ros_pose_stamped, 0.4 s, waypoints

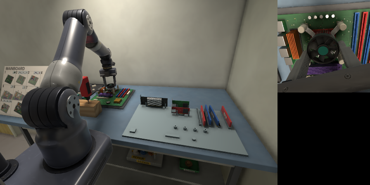R 629 139 79, 1 1 -100, 25 -97 -1, 58. Base. Camera -183 -334 424, 86 28 -42, 27 -96 -7
pose: {position: {x: 0.6293, y: 0.1389, z: 0.0790}, orientation: {x: -0.992, y: -0.127, z: -0.007, w: 0.004}}
gripper: {position: 0.0584}
base: {forward: 0.0000, left: 0.0000, turn_left: 0.000}

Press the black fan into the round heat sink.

pose: {position: {x: 0.6272, y: 0.1388, z: 0.0681}, orientation: {x: -0.991, y: -0.131, z: -0.002, w: 0.005}}
gripper: {position: 0.0485}
base: {forward: 0.0000, left: 0.0001, turn_left: 0.000}
